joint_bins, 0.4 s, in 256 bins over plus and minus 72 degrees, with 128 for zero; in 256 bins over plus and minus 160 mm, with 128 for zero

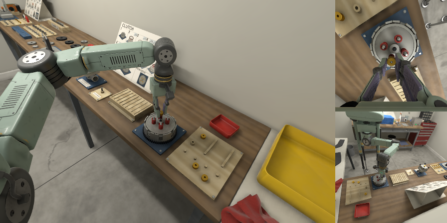R joints -67 98 80 101 81 99 74, 710 136 104, 1 0 -100, -94 34 -1, 20. Torso joints 618. Base. Camera 378 -246 547, 52 54 -66, 76 -64 8

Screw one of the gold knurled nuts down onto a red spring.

128 127 127 128 129 129 175 74 128 128 128 128
